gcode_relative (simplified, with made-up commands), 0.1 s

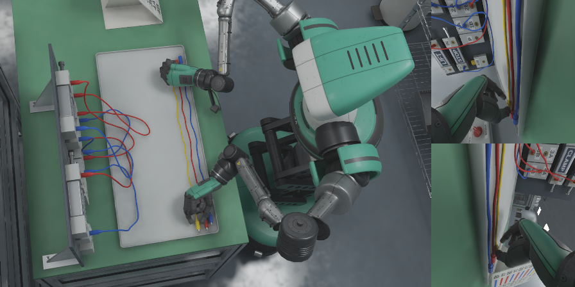R 492 -269 23, 15 -84 -53, 99 16 4, 8, tips 15 30 124, 16 64 125, 6 44 75, -10 40 66, -21 39 60. L 497 242 22, 14 84 -52, -99 15 -4, 8, tips 14 -30 124, 15 -63 125, 6 -44 74, -10 -40 66, -22 -39 59. Base. Camera 720 570 1592, -19 -33 -93, -97 20 13

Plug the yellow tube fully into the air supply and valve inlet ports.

T1 G91 G1 X0.7 Y0.1 Z-1.9 A0.0 B0.0 C0.0 S8.8
T2 G91 G1 X1.0 Y-0.1 Z-1.5 A0.0 B0.0 C0.0 S8.7
